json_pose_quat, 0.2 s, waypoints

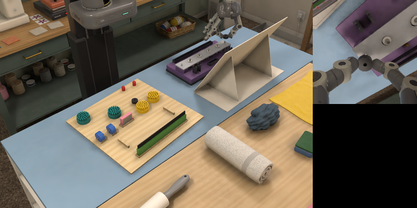R 460 487 970, 0 -1 -100, -56 -83 1, 21, tips 0 -23 176, 30 103 173, 0 21 178, -30 104 173. Base. Camera 1562 -632 1808, -65 41 -64, 56 83 -4
{"arm": {"position": [0.460, 0.487, 0.970], "rotation": [0.004, 0.956, -0.292, 0.001], "gripper": 0.021, "thumb": [0.000, -0.023, 0.176], "index": [0.030, 0.103, 0.173], "middle": [0.000, 0.021, 0.178], "ring": [-0.030, 0.104, 0.173]}, "base": [0.000, 0.000, 0.000]}

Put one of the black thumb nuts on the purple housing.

{"arm": {"position": [0.460, 0.486, 0.967], "rotation": [0.000, 0.957, -0.291, 0.001], "gripper": 0.006, "thumb": [0.000, -0.014, 0.173], "index": [0.030, 0.108, 0.170], "middle": [0.000, 0.007, 0.173]}}
